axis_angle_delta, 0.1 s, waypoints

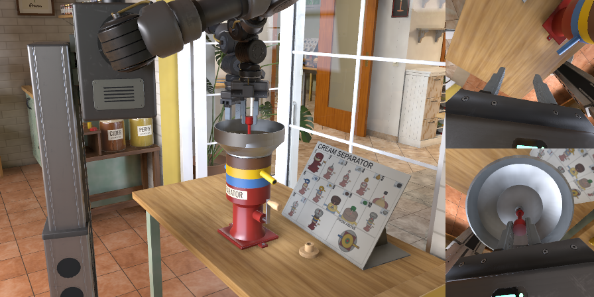R 436 23 393, 0 0 -100, 89 -46 0, 24. L 454 269 332, -1 0 -100, -72 -69 0, 60. Base. Camera 28 -1229 678, 24 93 -28, 97 -25 0

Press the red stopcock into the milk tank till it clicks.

right position: 0.0 0.0 -0.1; rotation: 0.36 -0.04 -0.93 0.5; gripper: 0.0
left position: 0.0 0.0 0.0; rotation: 0.29 -0.11 -0.95 0.3
base: 0.0 0.0 0.0
